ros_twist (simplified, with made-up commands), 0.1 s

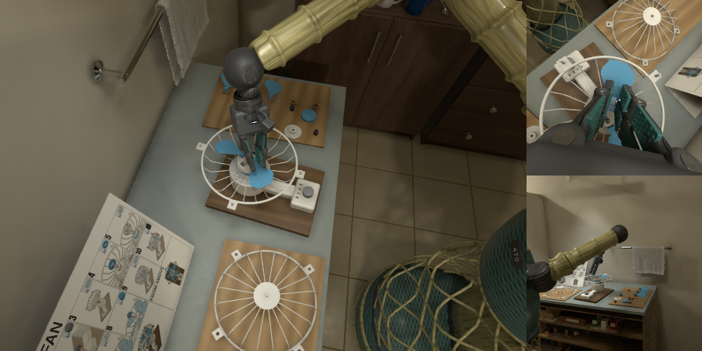R 786 -161 201, -19 36 -91, 88 47 0, 13. Base. Camera 721 311 939, 5 -50 -86, -99 -16 4

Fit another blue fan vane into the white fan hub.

twist: {linear: {x: 0.010, y: -0.009, z: -0.017}, angular: {x: 0.05, y: -0.01, z: -0.04}}
gripper: {position: 0.000}
cmd_vel: {linear: {x: 0.000, y: 0.000}, angular: {z: 0.00}}
